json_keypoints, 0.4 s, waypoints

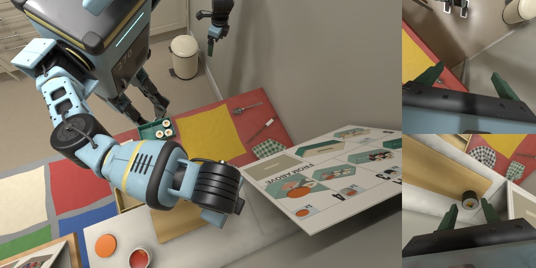R 657 -371 430, 26 -1 -97, 5 100 0, 54. L 358 266 232, 0 -1 -100, 1 100 -1, 110. Base. Camera 578 -406 964, -11 31 -94, 90 44 4
{"right": {"points": [626.0, -369.7, 546.0, 655.3, -407.9, 430.0, 658.6, -333.9, 430.2]}, "left": {"points": [357.9, 268.1, 351.9, 358.7, 331.4, 231.0, 357.7, 201.4, 232.8]}, "base": [0.0, 0.0, 0.000]}

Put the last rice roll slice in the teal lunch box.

{"right": {"points": [635.3, -369.2, 529.6, 664.7, -406.0, 413.6, 667.9, -334.9, 413.7]}, "left": {"points": [358.2, 268.3, 351.7, 359.0, 331.6, 230.7, 357.9, 201.6, 232.6]}}
